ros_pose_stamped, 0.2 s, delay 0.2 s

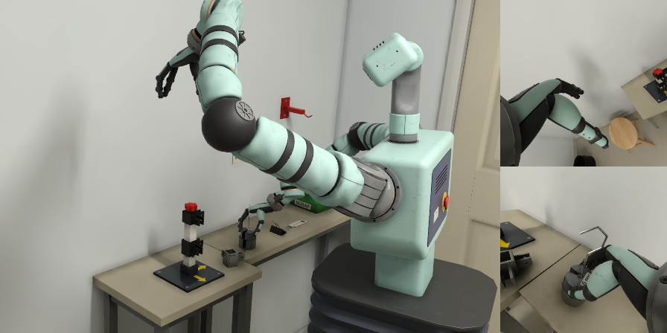R 547 -310 56, 5 51 -86, 100 -7 1, 39, tips 13 13 105, 18 65 105, 3 65 105. L 450 243 595, 0 0 -100, -100 0 0, 81, tips 13 10 103, 18 -89 104, 3 -89 105. Base. Camera -241 1282 826, 43 -85 -29, -88 -46 6
right_pose: {position: {x: 0.5475, y: -0.3101, z: 0.0562}, orientation: {x: -0.704, y: -0.659, z: -0.197, w: 0.176}}
right_gripper: {position: 0.0393}
right_thumb: {thumb_x: 0.0130, thumb_y: 0.0131, thumb_z: 0.1046}
right_index: {index_x: 0.0179, index_y: 0.0649, index_z: 0.1054}
right_middle: {middle_x: 0.0031, middle_y: 0.0650, middle_z: 0.1052}
left_pose: {position: {x: 0.4502, y: 0.2435, z: 0.5950}, orientation: {x: 0.707, y: -0.707, z: 0.000, w: 0.001}}
left_gripper: {position: 0.0806}
left_thumb: {thumb_x: 0.0127, thumb_y: 0.0103, thumb_z: 0.1033}
left_index: {index_x: 0.0178, index_y: -0.0890, index_z: 0.1043}
left_middle: {middle_x: 0.0034, middle_y: -0.0895, middle_z: 0.1053}
base: {forward: 0.0000, left: 0.0000, turn_left: 0.000}

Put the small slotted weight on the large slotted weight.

right_pose: {position: {x: 0.5472, y: -0.3102, z: 0.0549}, orientation: {x: -0.704, y: -0.659, z: -0.197, w: 0.175}}
right_gripper: {position: 0.0416}
right_thumb: {thumb_x: 0.0131, thumb_y: 0.0114, thumb_z: 0.1047}
right_index: {index_x: 0.0180, index_y: 0.0662, index_z: 0.1054}
right_middle: {middle_x: 0.0031, middle_y: 0.0660, middle_z: 0.1052}
left_pose: {position: {x: 0.4497, y: 0.2436, z: 0.5951}, orientation: {x: 0.707, y: -0.707, z: 0.000, w: 0.001}}
base: {forward: 0.0000, left: 0.0002, turn_left: 0.000}
